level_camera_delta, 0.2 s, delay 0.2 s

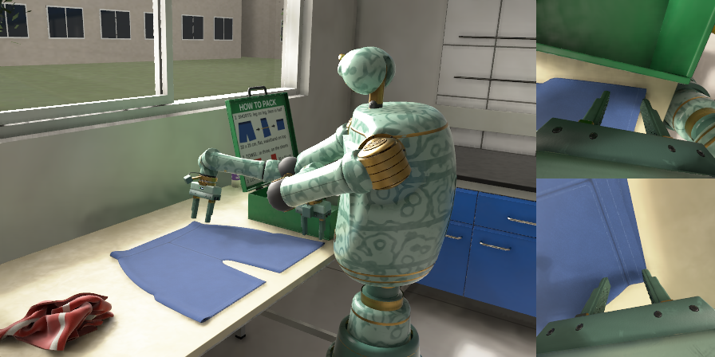R -225 646 1781, -15 97 -21, -81 0 58, 56. L 170 645 1647, 6 99 9, 82 0 -58, 54. Base. Camera 684, 1 27 96, 100 -3 0

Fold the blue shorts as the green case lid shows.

R499504501 L500500500 B500500500
